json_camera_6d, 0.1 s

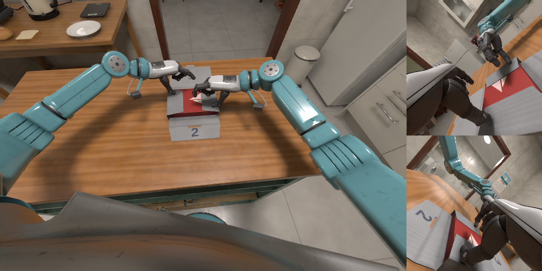R 3 -124 548, -54 38 75, -83 -36 -42, 41, tips 15 8 117, 15 85 118, 6 43 74. L -79 -190 579, 41 26 88, -82 53 22, 53, tips 14 -2 125, 15 -97 125, 6 -44 74. Base. Camera 463, 0 -51 -86
{"right": {"position": [0.003, -0.124, 0.548], "rotation": [-0.109, 0.854, -0.509, -0.834, -0.358, -0.421], "gripper": 0.041, "thumb": [0.015, 0.008, 0.117], "index": [0.015, 0.085, 0.118], "middle": [0.006, 0.043, 0.074]}, "left": {"position": [-0.079, -0.190, 0.579], "rotation": [0.408, 0.805, -0.432, -0.818, 0.532, 0.219], "gripper": 0.053, "thumb": [0.014, -0.002, 0.125], "index": [0.015, -0.097, 0.125], "middle": [0.006, -0.044, 0.074]}, "base": [0.000, 0.000, 0.000]}

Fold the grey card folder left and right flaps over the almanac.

{"right": {"position": [0.003, -0.124, 0.549], "rotation": [-0.109, 0.853, -0.511, -0.833, -0.359, -0.421], "gripper": 0.045, "thumb": [0.016, 0.005, 0.117], "index": [0.015, 0.086, 0.118], "middle": [0.006, 0.043, 0.074]}, "left": {"position": [-0.071, -0.186, 0.583], "rotation": [0.341, 0.845, -0.412, -0.887, 0.434, 0.156], "gripper": 0.075, "thumb": [0.016, 0.017, 0.121], "index": [0.015, -0.104, 0.124], "middle": [0.006, -0.043, 0.074]}, "base": [0.000, 0.000, 0.000]}
